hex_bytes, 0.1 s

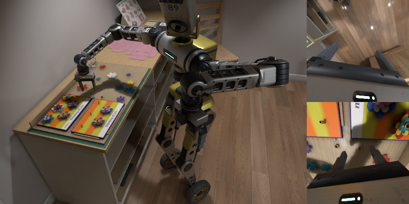R -456 873 1227, 1 100 -1, -100 1 3, 70. L 96 600 554, 0 100 0, 52 0 -86, 110. Base. Camera 949, -3 63 77, 100 4 0

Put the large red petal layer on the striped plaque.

7308BF80F80B80C85940F800800800800800800000800800800
